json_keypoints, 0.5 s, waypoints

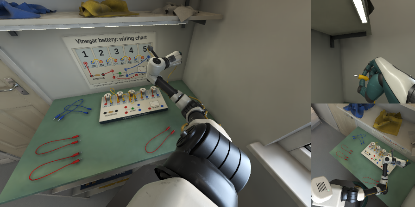R 389 -685 1196, 30 -80 -52, -59 -58 55, 2, tips 18 34 106, 18 57 108, 6 45 62, -10 43 56, -22 42 51. Base. Head -50 45. Camera 52 -69 1483, 44 -54 -72, -77 -64 1
{"arm": {"points": [352.7, -589.2, 1258.2, 395.5, -678.7, 1189.9, 382.3, -691.7, 1202.2], "thumb": [18.1, 34.0, 106.3], "index": [18.5, 57.0, 107.5], "middle": [6.2, 45.3, 62.3], "ring": [-9.9, 43.4, 55.6], "little": [-21.9, 42.1, 50.7]}, "base": [0.0, 0.0, 0.000], "head": [-0.881, 0.785]}

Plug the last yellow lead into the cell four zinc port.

{"arm": {"points": [355.7, -599.9, 1268.4, 387.6, -678.5, 1183.0, 378.1, -692.0, 1194.2], "thumb": [18.3, 40.5, 103.7], "index": [20.4, 50.3, 103.8], "middle": [6.2, 45.2, 61.8], "ring": [-10.0, 43.7, 55.4], "little": [-21.6, 42.1, 50.7]}, "base": [-0.1, 0.3, 0.000]}
